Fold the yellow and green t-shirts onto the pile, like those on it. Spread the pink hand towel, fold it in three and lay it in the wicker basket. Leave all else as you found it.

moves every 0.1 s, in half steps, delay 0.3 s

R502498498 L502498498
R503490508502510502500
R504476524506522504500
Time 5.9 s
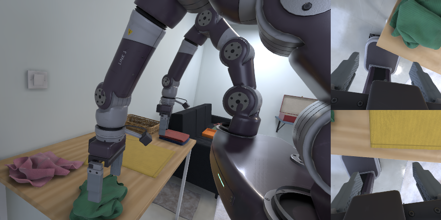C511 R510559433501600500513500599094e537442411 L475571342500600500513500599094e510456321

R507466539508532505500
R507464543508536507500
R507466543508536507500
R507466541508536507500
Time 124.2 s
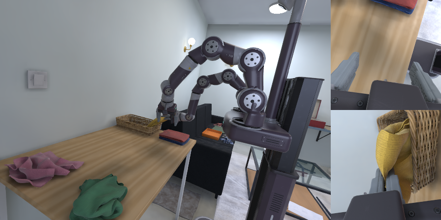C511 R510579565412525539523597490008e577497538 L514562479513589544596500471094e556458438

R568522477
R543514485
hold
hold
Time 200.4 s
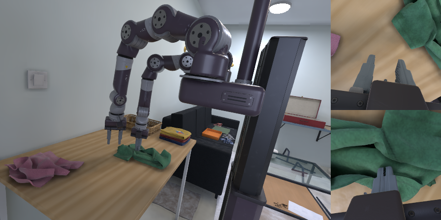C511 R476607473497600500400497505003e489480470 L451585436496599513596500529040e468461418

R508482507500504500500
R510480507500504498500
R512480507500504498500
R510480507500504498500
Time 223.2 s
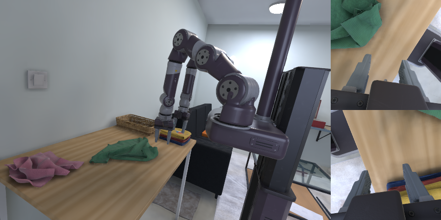C511 R535580503491598485413500550060e549454504 L509582452503599511600498491053e519457433

R494500498500504500500 L479508511496462500500
R494500498 L479506511498462500500
R494498498502504502500 L481508511498460500500
R494498498 L481508511498460500500
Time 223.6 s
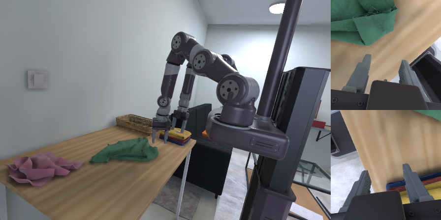C511 R533580503491598485414500552060e549455503 L504584455501600509598497522053e517460435

R494498498500504500500 L481508511498462500500
R494500500e500504498 L481508509498462498500e496510504
R494500500500504500500 L479508511498462498500
R494498500 L481508509496462498500
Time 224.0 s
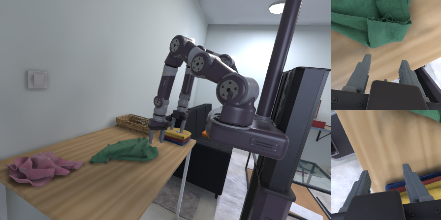C511 R532580503490599486416499554060e548455503 L500586457499600507588497548053e516463436

R494498498500502500500 L481506511496462500500
R494498498500502500500 L481508511498462500500
R494498498500504500500 L481508511498462500500
R494500500 L481508509498462498500
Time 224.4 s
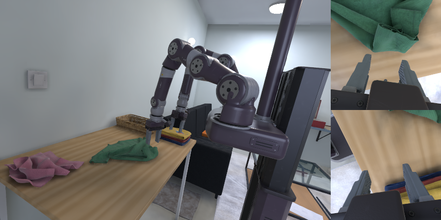C511 R530580503490599486417500556060e548455502 L496588460499600504572498570053e515467437

R494500498500504500500 L481508509498462498500
R494498498 L481508511498462500500
R494498498 L481510511496464500500
R494498500500502500500 L483528509498478500500
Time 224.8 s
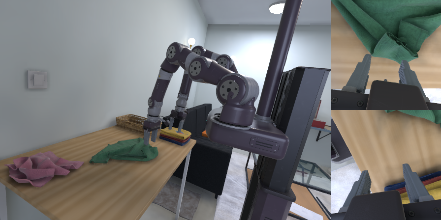C511 R529580503490598486418500557060e548455502 L492590462499600502553499585053e514470438

R494500500500504500500 L485546507500492500500
R494500498500504500500 L490552503
R494498498 L496548502
R494498498500504502500 L500540498
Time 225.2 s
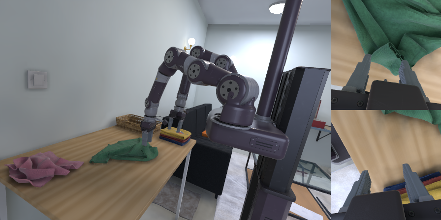C511 R527580503490598486419500559060e546456502 L488595465500600499531500595053e511478439

R496500498 L502528498
L502514498
R500498498
hold
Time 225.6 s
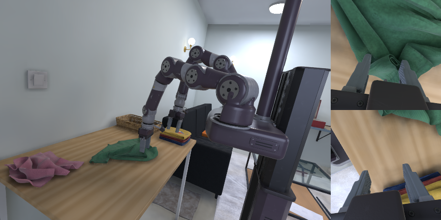C511 R526580503489598486421500561060e546456502 L486605465500600500531500595053e510486440

L500498498
hold
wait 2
R502498496
hold
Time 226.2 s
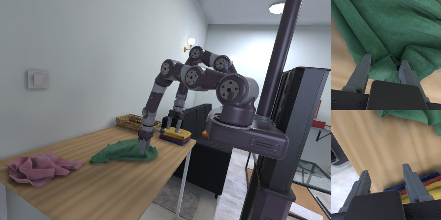C511 R525580503489598486421500561060e546456502 L486606465500600500531500595053e510487441

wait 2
L502498498500500500493
hold
L502498498500500500493
hold
L500498498500500500493
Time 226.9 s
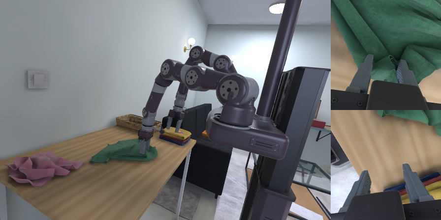C511 R525580503489598486421500562060e546456502 L487606465500600500531500595046e510487441

hold
L500498498500500500493
hold
L502498498502500500493
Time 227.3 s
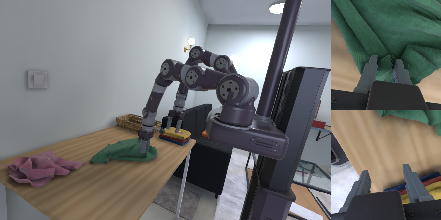C511 R525580503489598486421500562060e546456502 L486606465500600500531500595032e510487441

hold
L500500498500500500493
hold
L502498498500500500496
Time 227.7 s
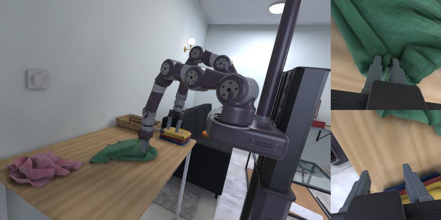C511 R525580503489598486421500562060e546456502 L487606465500600500531500595018e510487441

hold
L502498498500500500497
hold
L500498498
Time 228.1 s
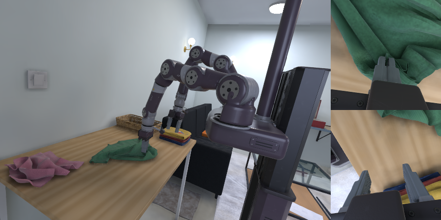C511 R525580503489598486421500562060e546456502 L487606465500600500531500595005e510487441

hold
hold
L500498498500500500504
hold
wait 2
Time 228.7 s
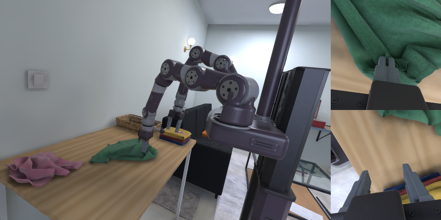C511 R525580503489598486421500562060e546456502 L486606465500600500531500595003e510487441

hold
L504478496
L507454492
L509434485
L514428475500500500500
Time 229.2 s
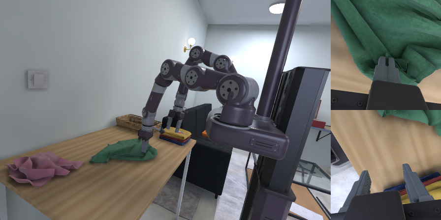C511 R525580503489598486421500562060e546456502 L487605465500600500531500595004e510486440

L525426462
L534432450
L540444441
L547460433
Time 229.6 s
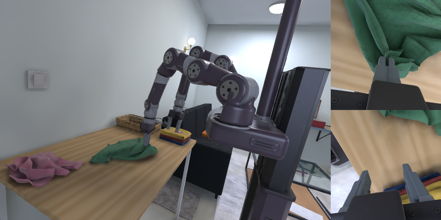C511 R525580503489598486421500562060e546456502 L489591461499600500531500595004e512471437

L551482430
L551502430
L549524431
L547540435
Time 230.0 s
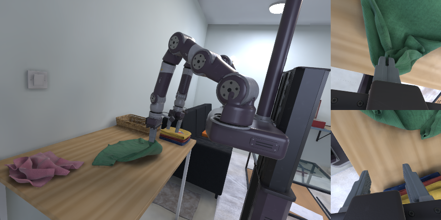C511 R525580503489598486421500562060e546456502 L499582448499600500531500595004e515458432

L542556443
L536566450
L529570458
L522564468
